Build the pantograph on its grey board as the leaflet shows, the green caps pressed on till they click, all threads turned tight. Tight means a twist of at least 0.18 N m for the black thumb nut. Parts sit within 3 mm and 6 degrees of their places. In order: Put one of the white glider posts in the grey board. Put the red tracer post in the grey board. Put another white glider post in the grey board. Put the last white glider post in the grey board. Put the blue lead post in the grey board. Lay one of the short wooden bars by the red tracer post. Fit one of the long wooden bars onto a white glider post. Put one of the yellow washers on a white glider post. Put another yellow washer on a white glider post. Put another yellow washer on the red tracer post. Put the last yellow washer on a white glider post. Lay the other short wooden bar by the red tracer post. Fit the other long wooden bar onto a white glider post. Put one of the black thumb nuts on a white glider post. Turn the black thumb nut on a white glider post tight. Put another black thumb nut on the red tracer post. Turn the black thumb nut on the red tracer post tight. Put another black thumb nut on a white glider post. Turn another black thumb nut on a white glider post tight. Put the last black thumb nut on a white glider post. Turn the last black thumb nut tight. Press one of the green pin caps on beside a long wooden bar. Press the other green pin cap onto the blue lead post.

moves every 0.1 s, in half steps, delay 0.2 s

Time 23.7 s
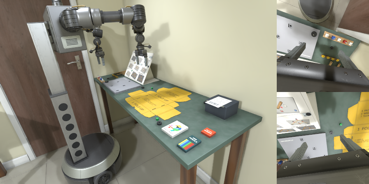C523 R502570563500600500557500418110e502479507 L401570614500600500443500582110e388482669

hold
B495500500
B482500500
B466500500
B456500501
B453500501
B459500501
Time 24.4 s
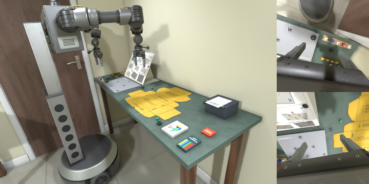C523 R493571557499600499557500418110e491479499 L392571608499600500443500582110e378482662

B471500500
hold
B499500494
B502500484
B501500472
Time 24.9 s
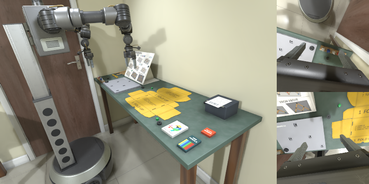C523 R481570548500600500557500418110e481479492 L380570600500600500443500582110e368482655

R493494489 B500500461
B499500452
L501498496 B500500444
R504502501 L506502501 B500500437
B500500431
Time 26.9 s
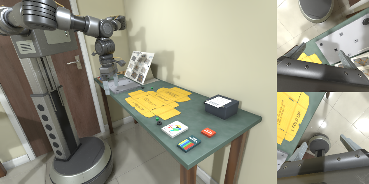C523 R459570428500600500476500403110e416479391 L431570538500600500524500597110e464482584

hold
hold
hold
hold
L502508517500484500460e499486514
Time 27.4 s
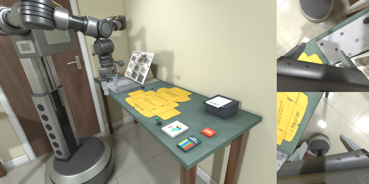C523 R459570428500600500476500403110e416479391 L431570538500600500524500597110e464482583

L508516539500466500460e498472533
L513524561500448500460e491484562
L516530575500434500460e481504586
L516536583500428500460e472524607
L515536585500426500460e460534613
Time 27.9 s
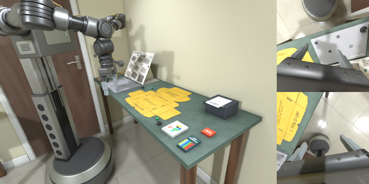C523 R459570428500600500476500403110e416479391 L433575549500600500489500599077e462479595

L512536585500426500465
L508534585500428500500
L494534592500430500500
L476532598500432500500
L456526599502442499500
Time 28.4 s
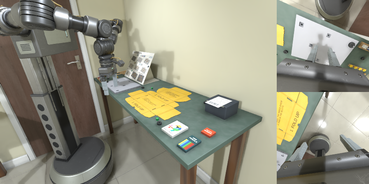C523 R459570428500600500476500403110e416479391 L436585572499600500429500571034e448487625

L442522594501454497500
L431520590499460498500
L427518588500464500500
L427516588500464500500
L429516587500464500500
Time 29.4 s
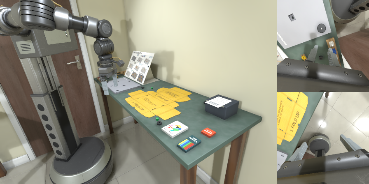C523 R459570428500600500476500403110e416479391 L401595620500600500400500500034e390481665

L431518586500466500500e462456505
L431516586500466500500e487462501
L433516585499464498500e502472499
L438514575499468498500e512488498
L450512562500474500500e517500498
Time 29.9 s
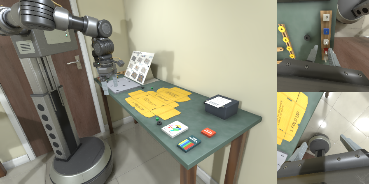C523 R459570428500600500476500403110e416479391 L382600644500600500405500468034e382470666

L465508544500482500500e517506498
L479506528500488500500e511508499
L486504517502492499500
L490502510
L494502506500498500500
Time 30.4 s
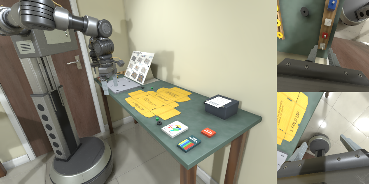C523 R459570428500600500476500403110e416479391 L374602655500600500412500453034e385471665

hold
hold
hold
L502520499
L504542498
L504548498
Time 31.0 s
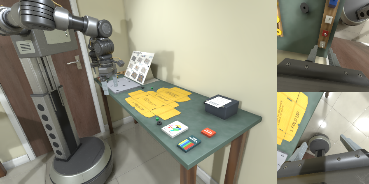C523 R459570428500600500476500403110e416479391 L373603656500600500412500452034e386473665

L503540501
L500524500
hold
hold
L498498501500500500466
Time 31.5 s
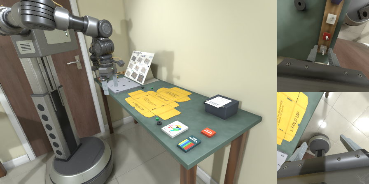C523 R459570429500600500476500403110e416479391 L374613655500600500412500453034e390482665

hold
L500500500
hold
hold
hold
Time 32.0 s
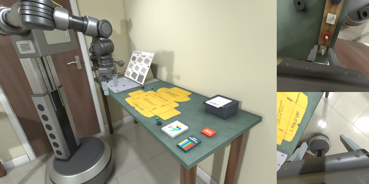C523 R459570428500600500476500403110e416479391 L374612655500600500412500453034e390482665

hold
hold
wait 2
L500476500
L502448499
L512424489
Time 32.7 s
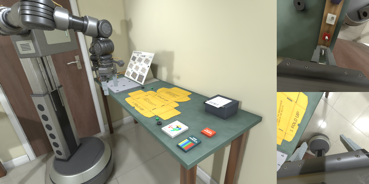C523 R459570428500600500476500403110e416479391 L374612655500600500412500453019e389480665

L528418473e472412499
L553442451
L571476434
L585498426
L585504426
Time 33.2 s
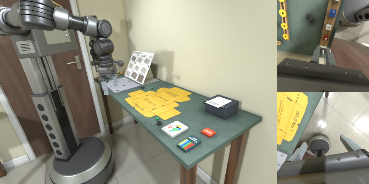C523 R458570428500600500476500403110e416479391 L382595648500600500412500452019e385465665

L584506424500498500500
L581504423
L581504423
L584504424
L586504423
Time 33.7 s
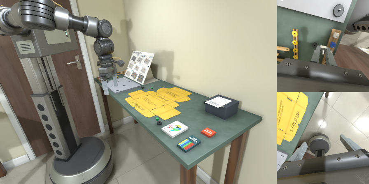C523 R459570428500600500476500403110e416479391 L404596628500600500412500452019e393477664

L585504426
L582504425
L580508426e576566456
L571522434e575558450
L560538444500498500500e562556450
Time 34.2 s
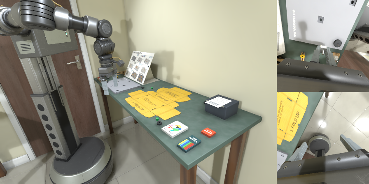C523 R459570428500600500476500403110e416479391 L426597608500600499412500452019e410496656

L536546466
L516544487
L501528497
hold
hold
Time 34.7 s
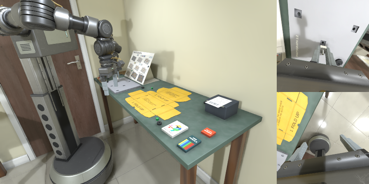C523 R459570428500600500476500403110e416479391 L437607598500600500413500451019e419507648

hold
L502500499
hold
L502500499
L503502496
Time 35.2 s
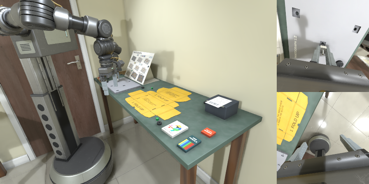C523 R459570428500600500476500403110e416479391 L437608598500600500413500451019e419507648

L504504495
L506506494
L506506494
L506506494
L503506496
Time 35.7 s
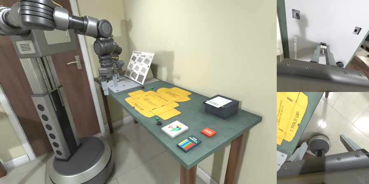C523 R459570428500600500476500403110e416479391 L438609597500600500413500451019e420508647

L501508497
L500512500
L500512500
L500512500500502500500
L500512500
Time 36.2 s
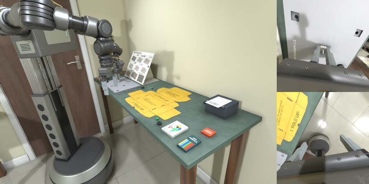C523 R459570428500600500476500403110e416479391 L439611596500600500413500451019e420510646

L500500500500500500500
hold
hold
hold
hold
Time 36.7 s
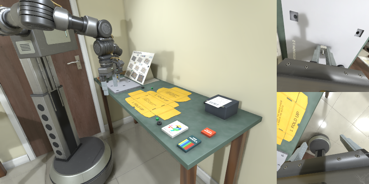C523 R459570428500600500476500403110e416479391 L439612596500600500413500451019e420510646

hold
hold
hold
L500502500
L499502498
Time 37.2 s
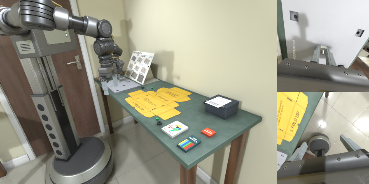C523 R459570428500600500476500403110e416479391 L439612596500600500413500451019e420510646

hold
hold
L501502497
hold
L502502499
L502502499500500500500
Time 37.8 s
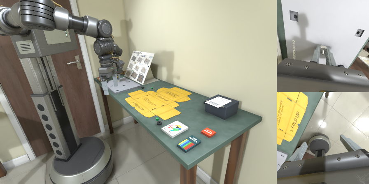C523 R459570428500600500476500403110e416479391 L439612596500600500413500451019e420510646

hold
L500502500
hold
L500506500
L500508500
L500508500
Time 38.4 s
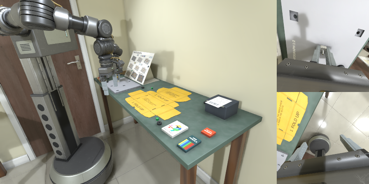C523 R459570428500600500476500403110e416479391 L439612596500600500413500451019e420510646

hold
hold
L500500500
hold
hold
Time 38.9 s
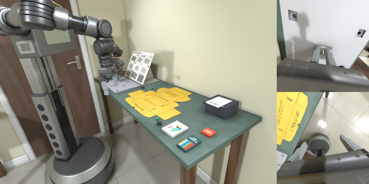C523 R459570428500600500476500403110e416479391 L439613596500600500413500451019e420510645

hold
L500500500500500500515
hold
hold
hold
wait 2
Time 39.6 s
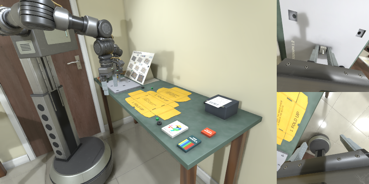C523 R459570428500600500476500403110e416479391 L439613596500600500413500451034e420510645

L500492500
L500472500
L495450503
L482430512
L464430529
L440458549
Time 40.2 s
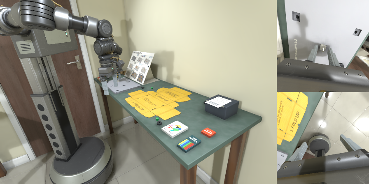C523 R459570428500600500476500403110e416479391 L438606597500600500413500451034e419505649

L425490564
L418504570500502500500
L416506571
L417506569
L417506569
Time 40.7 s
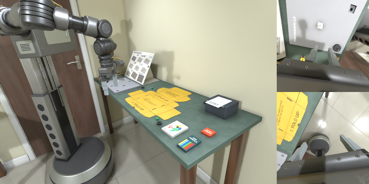C523 R459570429500600500476500403110e416479391 L421599612500600500412500452034e403491660

L417506569
L418508570
L419508569
L421506568500502500500
L426506561
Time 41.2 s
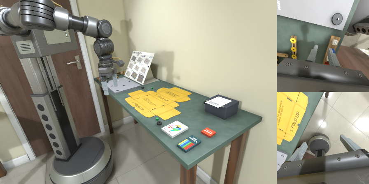C523 R459570428500600500476500403110e416479391 L399601630500600500412500452034e392476664

L434506554
L450504541
L467502527
L482502517
L490502508
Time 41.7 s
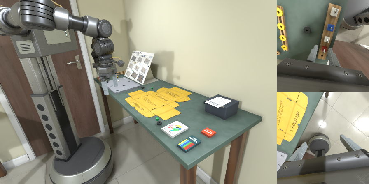C523 R459570428500600500476500403110e416479391 L382602644500600500412500453034e390472665

L495500503
hold
hold
hold
L499522498
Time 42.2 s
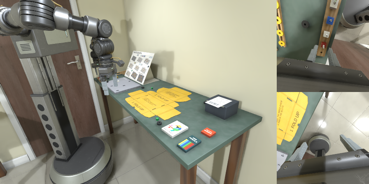C523 R459570428500600500476500403110e416479391 L380602646500600500412500453034e390472665

L496544497500498500500
L496550497
L498542501
L498524501
hold
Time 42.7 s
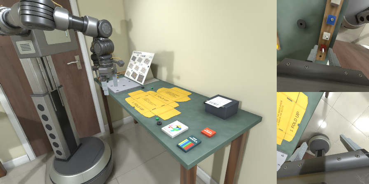C523 R459570428500600500476500403110e416479391 L379611646500600500412500452034e391482664

hold
L499500498500500500466
L500500500
hold
hold
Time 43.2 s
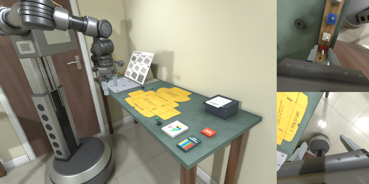C523 R459570428500600500476500403110e416479391 L379613646500600500412500452023e392483664

hold
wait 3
L500478500
L501454497
L506428490e480428504
L515420473
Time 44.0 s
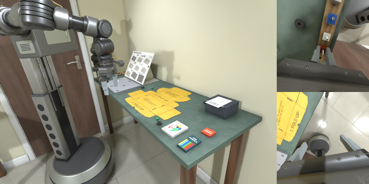C523 R459570429500600500476500403110e416479391 L379609646500600500412500452019e391478665

L532440446
L545472425
L557492412
L558502411
L557506409
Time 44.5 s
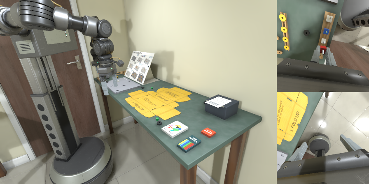C523 R458570428500600500476500403110e416479391 L387595633500600500412500452019e389471665

L556504410
L555504408
L556504410
L556504410
L557504412
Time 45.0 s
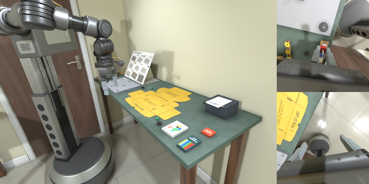C523 R459570428500600500476500403110e416479391 L402596609500600500412500452019e401492661

L558504414e597584426
L557504412503498501500e607566416
L556504410e613542406
L554508411e611518403
L547522424e584512413
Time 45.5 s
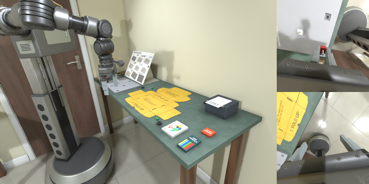C523 R459570428500600500476500403110e416479391 L417597585500600500412500452019e426511641

L538538440e549520436
L520546466
L507542487
L501526497
hold
